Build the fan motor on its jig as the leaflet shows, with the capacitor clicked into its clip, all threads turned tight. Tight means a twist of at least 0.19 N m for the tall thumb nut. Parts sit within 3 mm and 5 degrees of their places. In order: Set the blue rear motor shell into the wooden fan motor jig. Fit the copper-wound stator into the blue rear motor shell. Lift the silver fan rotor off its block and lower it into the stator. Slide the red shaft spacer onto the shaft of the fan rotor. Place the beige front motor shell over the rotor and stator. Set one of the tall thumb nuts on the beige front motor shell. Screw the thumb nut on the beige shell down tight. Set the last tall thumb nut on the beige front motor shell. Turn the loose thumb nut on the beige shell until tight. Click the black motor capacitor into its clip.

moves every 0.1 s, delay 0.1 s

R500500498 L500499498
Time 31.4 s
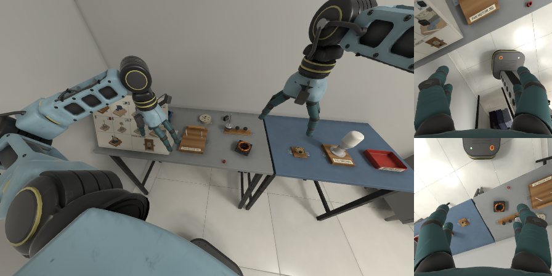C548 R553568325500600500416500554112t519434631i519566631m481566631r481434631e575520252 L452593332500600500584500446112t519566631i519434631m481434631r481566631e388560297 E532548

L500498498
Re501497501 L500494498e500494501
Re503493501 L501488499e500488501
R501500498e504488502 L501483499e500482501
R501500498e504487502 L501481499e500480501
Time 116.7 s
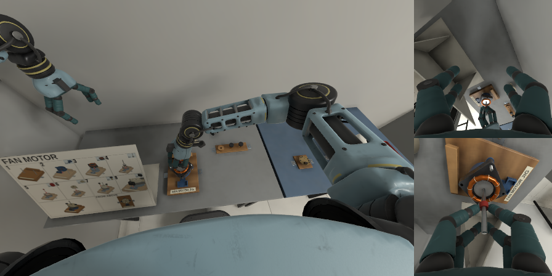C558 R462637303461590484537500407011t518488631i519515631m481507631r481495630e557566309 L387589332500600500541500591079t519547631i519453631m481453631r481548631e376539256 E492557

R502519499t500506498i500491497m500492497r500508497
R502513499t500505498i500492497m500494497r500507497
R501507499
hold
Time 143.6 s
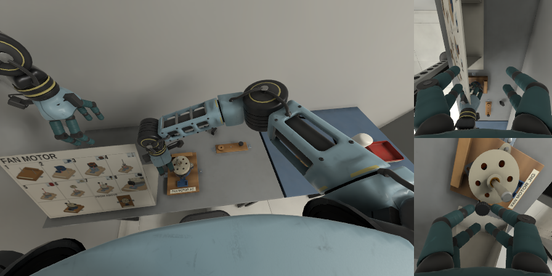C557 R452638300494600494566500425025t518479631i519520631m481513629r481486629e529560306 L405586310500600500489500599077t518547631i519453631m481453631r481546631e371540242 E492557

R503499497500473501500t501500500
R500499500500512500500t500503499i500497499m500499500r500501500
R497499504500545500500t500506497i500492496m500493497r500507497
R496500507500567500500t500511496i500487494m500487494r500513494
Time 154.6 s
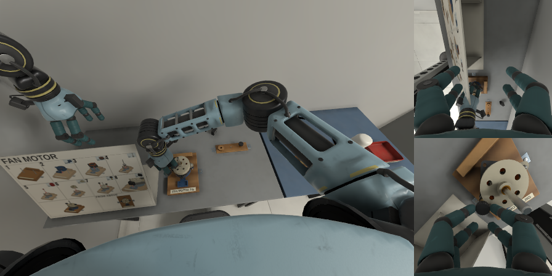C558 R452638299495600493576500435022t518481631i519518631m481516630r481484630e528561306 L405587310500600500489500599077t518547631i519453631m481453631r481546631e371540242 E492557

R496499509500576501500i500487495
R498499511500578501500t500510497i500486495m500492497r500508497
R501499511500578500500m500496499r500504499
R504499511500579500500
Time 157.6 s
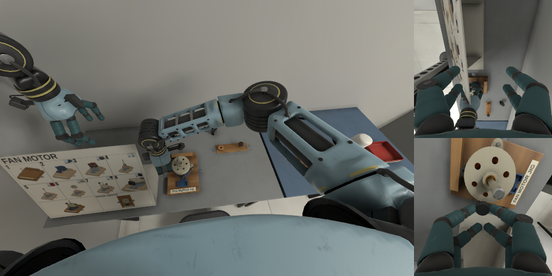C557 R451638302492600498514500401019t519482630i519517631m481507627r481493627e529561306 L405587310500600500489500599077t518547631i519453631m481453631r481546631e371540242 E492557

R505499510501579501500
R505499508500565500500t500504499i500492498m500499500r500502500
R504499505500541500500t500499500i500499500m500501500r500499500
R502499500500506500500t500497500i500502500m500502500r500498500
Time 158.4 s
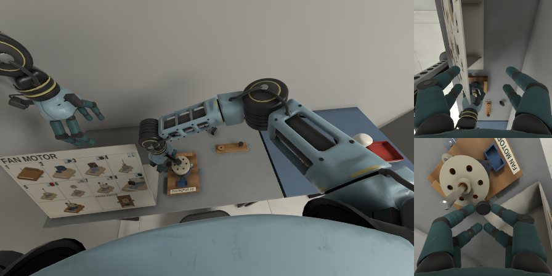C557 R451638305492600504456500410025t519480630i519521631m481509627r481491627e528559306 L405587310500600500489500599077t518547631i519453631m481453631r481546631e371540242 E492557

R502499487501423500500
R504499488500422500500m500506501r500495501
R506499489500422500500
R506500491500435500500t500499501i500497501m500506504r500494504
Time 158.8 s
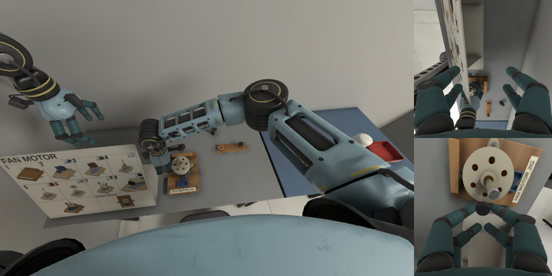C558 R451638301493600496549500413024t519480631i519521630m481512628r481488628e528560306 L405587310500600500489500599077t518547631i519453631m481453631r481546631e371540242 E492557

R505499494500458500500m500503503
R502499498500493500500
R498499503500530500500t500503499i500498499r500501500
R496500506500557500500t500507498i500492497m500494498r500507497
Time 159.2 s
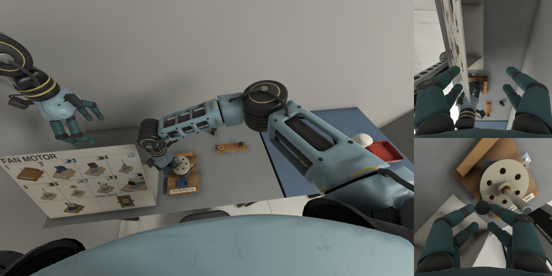C557 R452638299495600493580500440023t519479631i519519631m481516631r481484631e528560306 L405587310500600500489500599077t518547631i519453631m481453631r481546631e371540242 E492557

R496500509500572501500t500510497i500487495m500488495r500512495
R497499510500577501500t500509497i500486495m500488495r500512495
R500499510500579501500t500510497i500485495m500490496r500510497
R502499510500579500500
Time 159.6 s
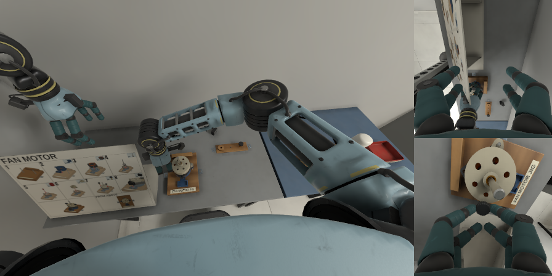C558 R451638302492600498525500403020t518482631i519518631m481508628r481493628e529560306 L405587310500600500489500599077t518547631i519453631m481453631r481546631e371540242 E492557

R504499510500579500500e496497499
R505499508500565500500t500505499i500492498m500498499r500502499e496496499
R504499505500541500500t500499500i500500499m500500499r500500499
R502499500500505500500t500498500i500502500m500502500r500497500
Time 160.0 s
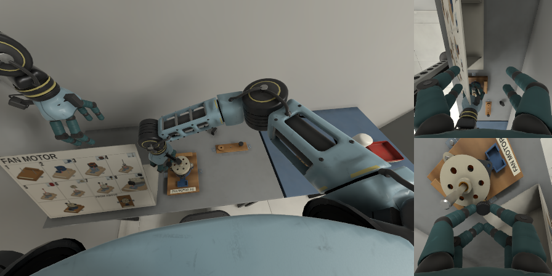C558 R452638306494600505437500422020t518482631i519518631m481507628r481494628e528559306 L405587310500600500489500599077t518547631i519453631m481453631r481546631e371540242 E492557

R499500496500469500500t500496500i500503500m500503500r500496500
R497500492500443500500m500503500
R498500489500429500500t500499500
R500499488500424500500t500501500
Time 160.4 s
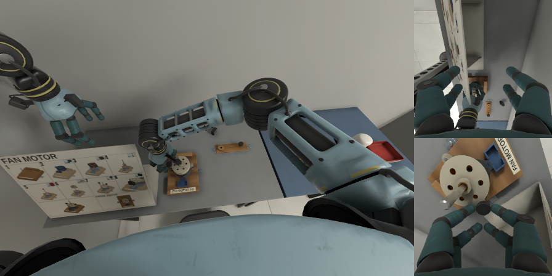C558 R451638304492600503465500406027t518478631i519521631m481510628r481490628e528559306 L405587310500600500489500599077t518547631i519453631m481453631r481546631e371540242 E492557

R502499487500422501500t500501500m500506501r500494501
R504499488500422501500m500508502r500492502
R506499489500422500500t500499500m500509503r500491503
R507499491500435500500t500505500i500495500m500502503r500498503
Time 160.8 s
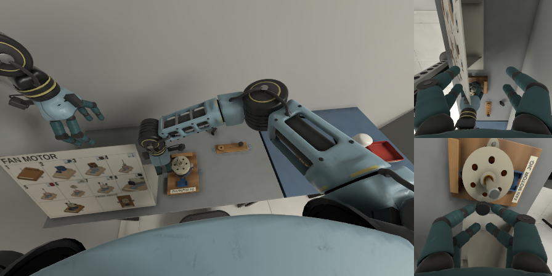C557 R451638301492600496539500408026t518479631i519521631m481514628r481486629e528560306 L405587310500600500489500599077t518547631i519453631m481453631r481546631e371540242 E492557

R505500494500458500500
R502500498500493500500i500495500
R498500502500530500500t500502499i500496499m500498499r500503499
R496499506500557500500t500505497i500491496m500493496r500508496
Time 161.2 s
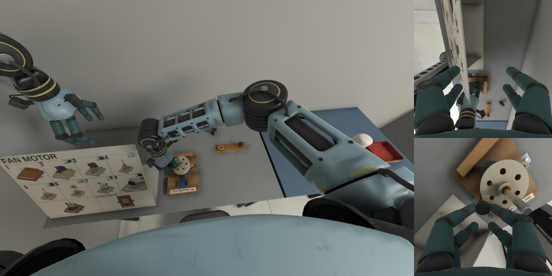C558 R453638299495600493582500442021t519481631i519519631m481517631r481484631e528560306 L405587310500600500489500599077t518547631i519453631m481453631r481546631e371540242 E492557

R496499508500572501500t500509496i500486494m500488495r500512494
R497499510500577501500i500487495m500490496
R500499511500578501500t500510497i500486495m500492497r500508497
R502499511500579500500m500496499
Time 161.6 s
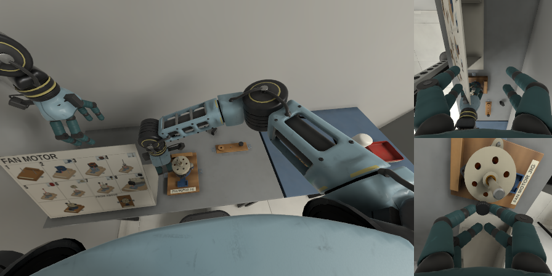C557 R451638302492600498525500403020t518482630i519517631m481508627r481493627e529560306 L405587310500600500489500599077t518547631i519453631m481453631r481546631e371540242 E492557

R505499510500579500500
R505499508500566500500r500503499
R505499505500542500500
R503499502
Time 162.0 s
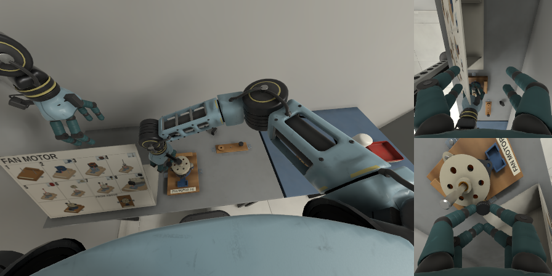C557 R452638305493600505443500418019t518483630i519518631m481507627r481494627e528560306 L405587310500600500489500599077t518547631i519453631m481453631r481546631e371540242 E492557

hold
hold
hold
Rt500506498i500489496m500497499r500502499
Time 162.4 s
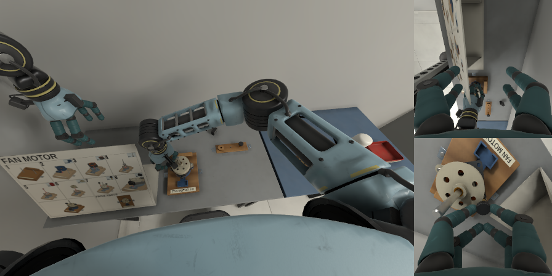C557 R452638306494600506430500429019t518483630i519518631m481507627r481494627e528560306 L405587310500600500489500599077t518547631i519453631m481453631r481546631e371540242 E492557

R501499499501495500500t500502500i500496499m500499500r500501500
R499499496501475500500t500499500i500501500m500501500r500499500
R497499493500451500500t500497500i500503500m500503500r500497500
R497499490500433500500t500497500i500503500m500504500r500496500
R499500488500425500500m500503500r500497500
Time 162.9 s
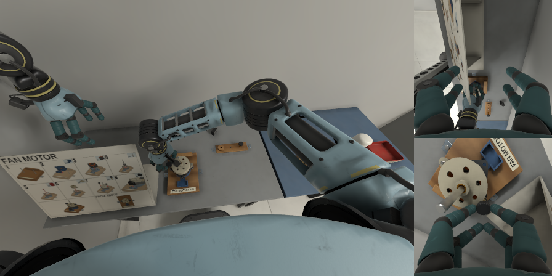C557 R451638305492600504455500410024t518481631i519521631m481509628r481492627e528560306 L405587310500600500489500599077t518547631i519453631m481453631r481546631e371540242 E492557

R501500488500423500500m500503501r500497501
R503499488500422500500i500499500m500507502r500492502
R505499489500422500500i500499500m500508502r500491503
R507499490500426500500t500504501i500495500m500504503r500495503
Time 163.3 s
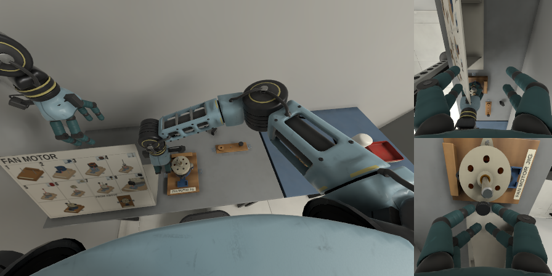C558 R451638301492600496539500408026t518479631i519522631m481514629r481487628e528560306 L405587310500600500489500599077t518547631i519453631m481453631r481546631e371540242 E492557

R506500493500446500500t500504500i500495500m500501502
R504499496500473500500t500502500i500498500m500502501r500498501
R500499500500513500500t500502499i500495498m500497499r500503499
R497499504500545500500t500505498i500490496m500492497r500509497
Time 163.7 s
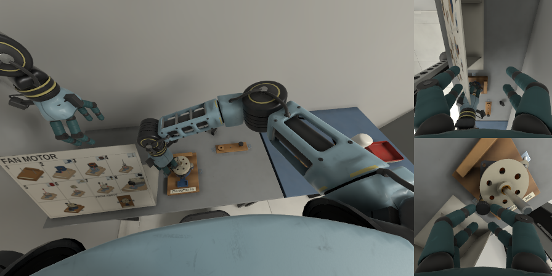C558 R452638299495600493582500443022t518481631i519519631m481517631r481483631e528561306 L405587310500600500489500599077t518547631i519453631m481453631r481546631e371540242 E492557

R496500507500567501500t500509497i500486495m500487495r500513495
R497499509501575501500e497496500
R499499510500578501500t500510497i500485495m500491497r500509497e497495500
R501499511500578500500
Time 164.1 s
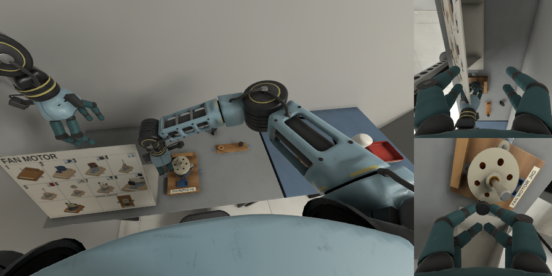C558 R451638302492600498525500403020t518482631i519517631m481507627r481493627e528560306 L405587310500600500489500599077t518547631i519453631m481453631r481546631e371540242 E492557

R503499511500579500500m500496499r500504499
R505499510500575500500t500507498i500489497m500497499r500503499
R505499507500554500500t500502499i500496499m500499499r500501499
R503499503500525500500t500498500i500501500m500501500r500499500
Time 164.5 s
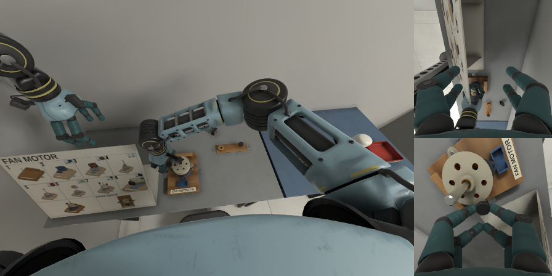C557 R451639305493600505443500418020t518483631i519518631m481507628r481494628e528559306 L405587310500600500489500599077t518547631i519453631m481453631r481546631e371540242 E492557

R500499498500486500500t500496500i500503500m500503500r500497500
R498499493500455500500t500496500i500503499m500504500r500496500
R498500490500434500500m500503500
R499500488500425500500t501500500
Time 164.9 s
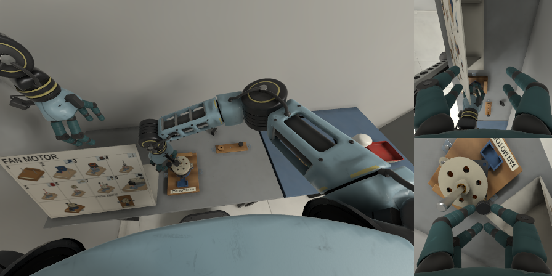C558 R451638305493600504455500411027t518479631i519521631m481510628r481491628e528560306 L405587310500600500489500599077t518547631i519453631m481453631r481546631e371540242 E492557

R501500487500423500500t500501500i500499500m500505501r500495501
R503499487500422501500t500501500m500508502r500492502
R505499488500422501500i500500501m500509503r500491503
R507499490500426501500t500504501i500496501m500503503r500497503
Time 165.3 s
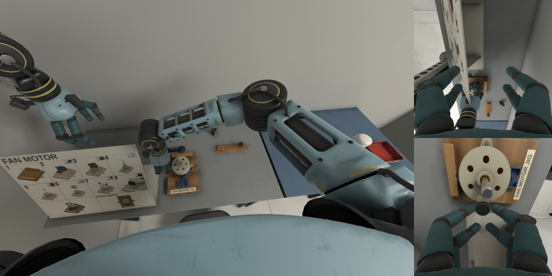C557 R451639301492600496539500408026t518479631i519521631m481515629r481485629e528560306 L405587310500600500489500599077t518547631i519453631m481453631r481546631e371540242 E492557

R506499493500446500500t500504500
R504499497500473500500t501500500i500495500m500498501
R500499500500512500500t500502499i500496499m500497499r500503499
R497499504500545500500t500506497i500491496m500492496r500508496
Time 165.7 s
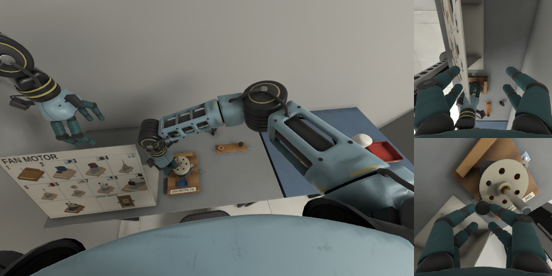C558 R453638299495600493582500443022t519480631i519519632m481517631r481483631e528561306 L405587310500600500489500599077t518547631i519453631m481453631r481546631e371540242 E492557

R495499507500567500500t500510496i500487494m500488494r500512494
R496500509500576500500r500510496
R498499510500578500500t500510497i500486495m500492497r500508497
R501499511501578500500m500496499r500504499
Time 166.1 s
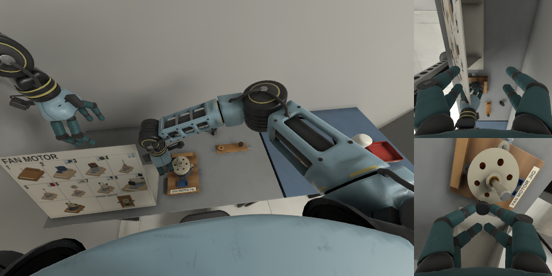C558 R451639302492600497525499403019t519482630i519517630m481507626r481493627e528560306 L405587310500600500489500599077t518547631i519453631m481453631r481546631e371540242 E492557

R504499511501579500500
R505499510501575500500t500507498i500489496m500498499r500502499e497495499
R505499506500554501500t500502500i500496499m500499500r500501500
R503499503500525501500t500498500i500501500m500501500r500499500
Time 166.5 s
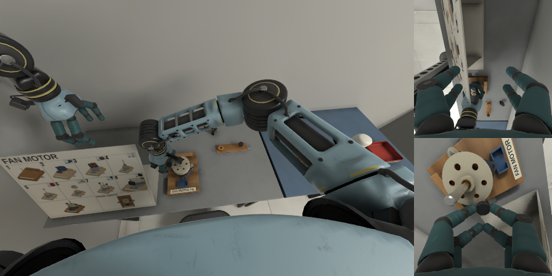C557 R451639305493600505442500418020t519483630i519518631m481507627r481493627e528559306 L405587310500600500489500599077t518547631i519453631m481453631r481546631e371540242 E492557

R500499498500486500500t500497500i500502500m500503500r500497500
R498499494500454500500
R497499490500434500500
R499499488500426500500t500501500
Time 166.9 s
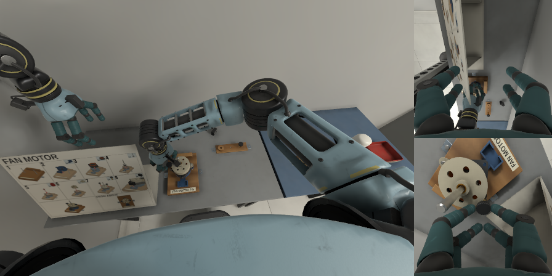C557 R451639305492600504456500410025t519480631i519521631m481509627r481491627e528559306 L405587310500600500489500599077t518547631i519453631m481453631r481546631e371540242 E492557

R501500487500423500500
R503500488500422500500t500501500m500505502r500494502
R506500489500422500500m500506502
R507499490500426500500t500499501i500495500m500506504r500494504
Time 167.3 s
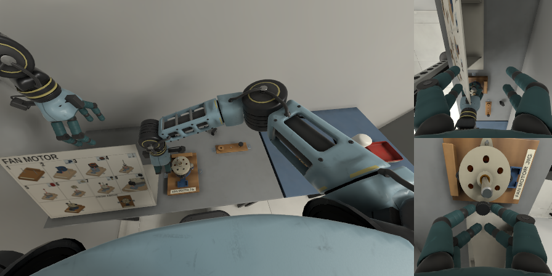C558 R451639301493600496539500408024t519480631i519521631m481511628r481488628e528560306 L405587310500600500489500599077t518547631i519453631m481453631r481546631e370540242 E492557

R506499493500446501500t500502500i500495499m500501502r500500502
R504499496500473501500t500506498i500491497m500494499r500506499
R500499500500512501500t500510496i500487494m500487495r500513495
R496499504500545500500t500509497i500487495
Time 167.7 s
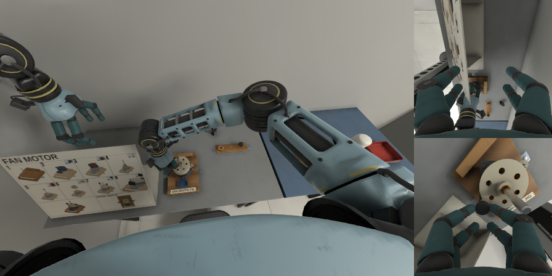C557 R453639299495600493582500442021t519481631i519518631m481512629r481488630e529561306 L405587310500600500489500599077t518547631i519453631m481453631r481546631e371540242 E492557

R495499507500567500500t500509497i500486495r500509497
R496499509500576500500r500505499
R499499510500578500500
R501499511500578500500r500504498
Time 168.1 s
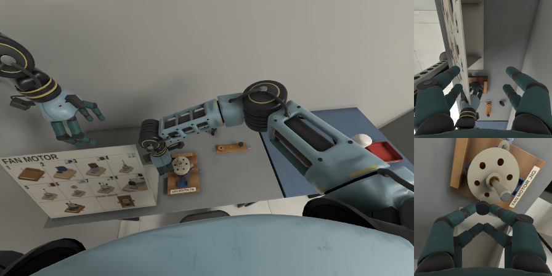C558 R451639301492600497535500406019t518482630i519517630m481506627r481494628e528560306 L405587310500600500489500599077t518547631i519453631m481453631r481546631e371540242 E492557

R504499511500578500500
R505499510501575500500
R505499507501554500500
R504499503501530500500
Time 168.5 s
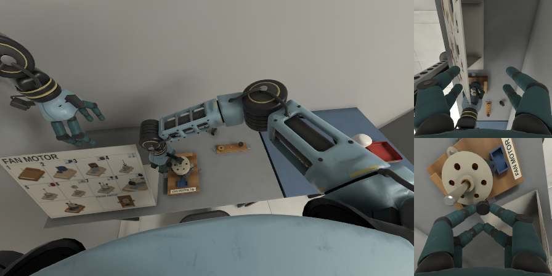C557 R451639305493600505443500418019t518482630i519518630m481507627r481494627e528560306 L405587310500600500489500599077t518547631i519453631m481453631r481546631e371540242 E492557

hold
R502499500500503500500
hold
hold
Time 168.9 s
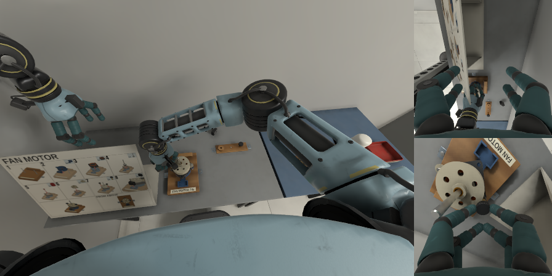C557 R452639306494600507430500429019t519482630i519518630m481507627r481494627e528560306 L405587310500600500489500599077t518547631i519453631m481453631r481546631e371540242 E492557

Rt500504499i500493498m500498499r500502499
R501499499500495500500t500499500i500499500m500501500r500500501
R499499496500475500500t500498500i500502500m500502500r500498500
R498499493500451500500t500497500i500503500m500503500r500497500
R498499490500433500500
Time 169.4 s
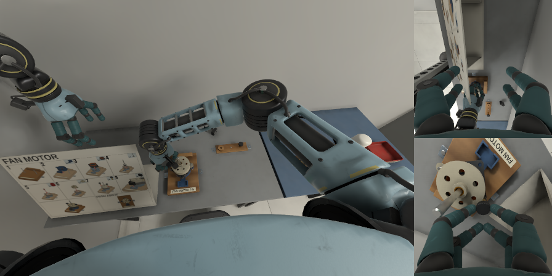C557 R452639306493600505440500420023t519481630i519520631m481508627r481493628e528560306 L405587310500600500489500599077t518547631i519453631m481453631r481546631e371540242 E492557

R499499488500425500500
R501499488500423500500t500501500i500499500m500506501r500493501
R502500488500422500500t500500501i500499500m500508502r500491502
R505500489500422500500i500499500m500509503r500490503
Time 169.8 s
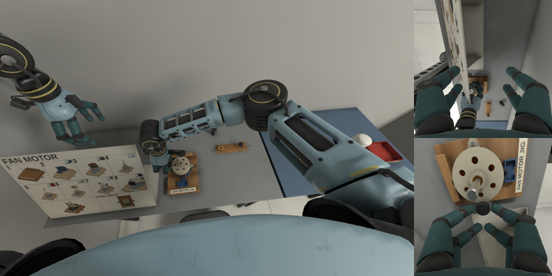C558 R451639302492600499518500402025t519480630i519521631m481512628r481489628e528560306 L405587310500600500489500599077t518547631i519453631m481453631r481546631e370540242 E492557

R507499490500426500500t500503500i500496500m500503503r500497502
R506499493500446500500t500501500i500499500m500503502r500498501
R504499496500473500500t500504499i500494499m500496500r500505499
R500499500500512500500t500507498i500490497m500491497r500510497
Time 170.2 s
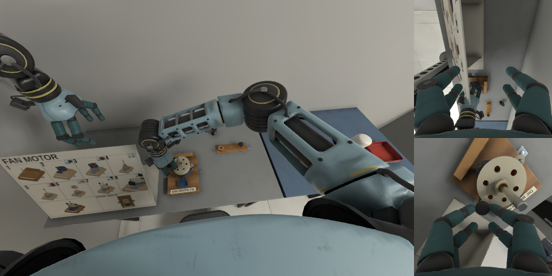C558 R453639299495600493580500441023t519480631i519519631m481518631r481483630e528561306 L405587310500600500489500599077t518547631i519453631m481453631r481546631e371540242 E492557

R497499504500545500500t500509497i500486495m500487495r500513495
R495499507500567501500
R496499509500576501500t500511497i500486495m500492497r500508497
R499499510500578501500t500510497r500504499e499495501
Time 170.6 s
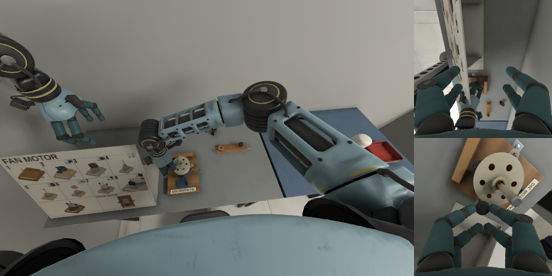C558 R451639301492600496545500411020t518482631i519517631m481507627r481493627e529561306 L405587310500600500489500599077t518547631i519453631m481453631r481546631e371540242 E492557

R501499511500578500500
R503499511500578500500
R505499510500575500500t500507498i500489496m500497499r500503499
R505499507500554500500t500502500i500496499m500499500r500501500
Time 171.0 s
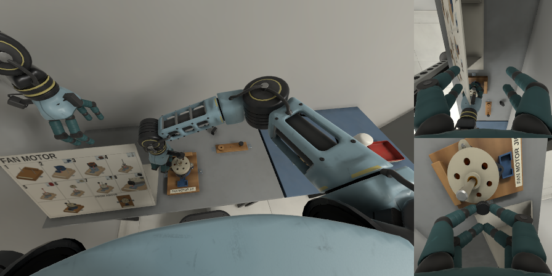C558 R451637305492600503460500408019t518483631i519518631m481507627r481494627e528558306 L405586310500600500489500599077t518547631i519453631m481453631r481546631e371540242 E492557

R503499503500526500500t500499500i500501500m500501500r500499500
R500499498500486500500t500497500i500503500m500503500r500497500
R498500493500454500500t500496500m500504500r500496500
R498500490500434500500m500503500r500497500
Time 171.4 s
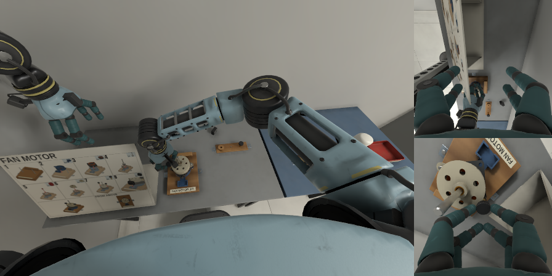C557 R451637306493600505440500420024t518481631i519521631m481509627r481492627e528558306 L405586310500600500489500599077t518547631i519453631m481453631r481546631e371540242 E492557

R499500488500425500500t500499500i500501500
R501499488500423500500i500499500m500505501r500494501
R503499488500422500500i500500499m500508502r500492502
R505499489500422501500i500501500m500508503r500491503
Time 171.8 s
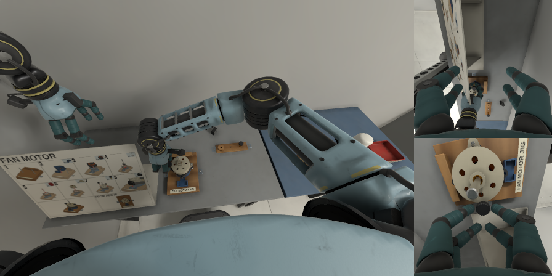C558 R451637302492600499507500400027t518478631i519521631m481511628r481489628e528559306 L405586310500600500489500599077t518547631i519453631m481453631r481546631e371540242 E492557

R507500490500426501500t500505500i500495500m500502503r500497503
R506500493500446500500i500496500r500500502
R504500496500473500500i500496500
R499499500500512500500t500502499i500498499m500498499r500502499
